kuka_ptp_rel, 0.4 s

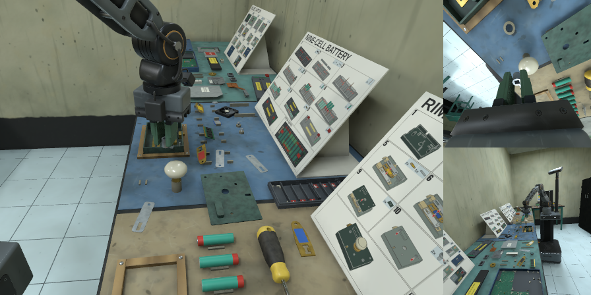R joints 38 27 103 0 50 -25, 417 -279 925, 0 0 -100, -22 -98 0, 15. Torso joints 479. Base. Camera -120 -381 1225, 86 -2 -51, 0 -100 4

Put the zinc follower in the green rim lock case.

PTP_REL {A1 -8.57, A2 13.09, A3 -22.00, A4 -0.10, A5 8.96, A6 -4.94}
GRIP(0.0)
